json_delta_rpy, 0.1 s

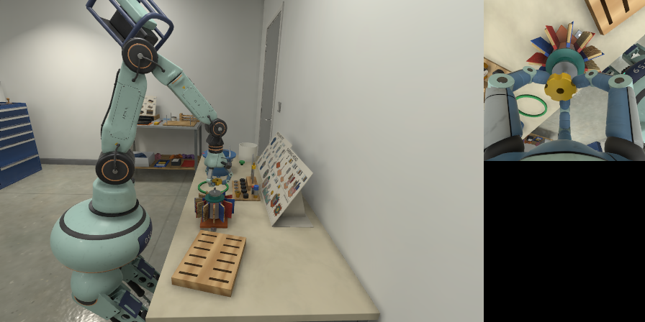R 316 114 184, 1 0 -100, -99 -12 -1, 34, tips 0 -32 134, 19 11 131, -18 11 131. Base. Camera 352 -807 612, 7 94 -33, 100 -6 5

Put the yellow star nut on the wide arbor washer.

{"arm": {"position": {"x": -0.1, "y": 0.3, "z": -0.5}, "rotation": {"roll": 0.0, "pitch": 0.0, "yaw": 0.2}, "grip": 0.14}}
